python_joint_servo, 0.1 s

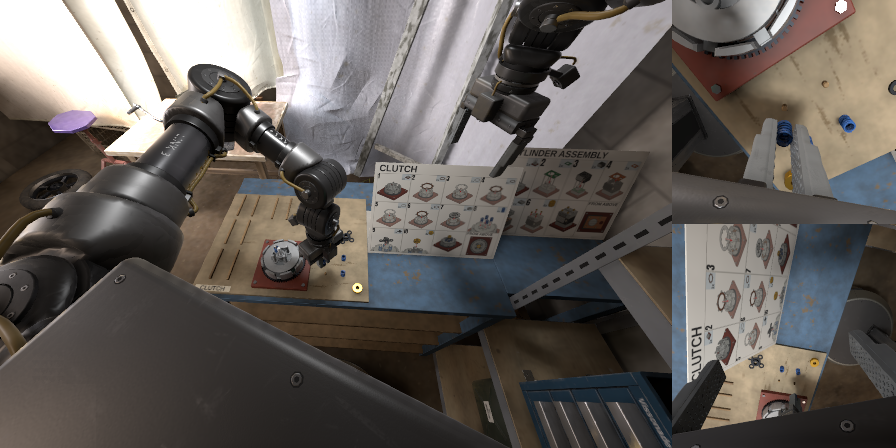R joints 134 -6 -139 73 -49 57 -145, 591 -67 402, 0 0 -100, -71 -70 0, 110. L joints 95 26 -119 127 -65 -12 73, 391 191 94, 0 0 -100, 91 -41 0, 14. Torso joints 781. Base. Head 24 52. Camera 119 30 670, 56 25 -79, 41 -91 0
right.servo_j([2.342, -0.096, -2.427, 1.276, -0.862, 0.987, -2.529])
right.gripper.move(0.110)
left.servo_j([1.649, 0.450, -2.076, 2.209, -1.142, -0.218, 1.268])
left.gripper.move(0.014)
torso.move(0.781)
base.move(0.000, 0.000, 0.000)
head.move(0.418, 0.907)

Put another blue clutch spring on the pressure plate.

right.servo_j([2.342, -0.098, -2.426, 1.275, -0.863, 0.987, -2.528])
left.servo_j([1.749, 0.554, -2.054, 2.323, -1.179, -0.148, 1.268])
left.gripper.move(0.000)
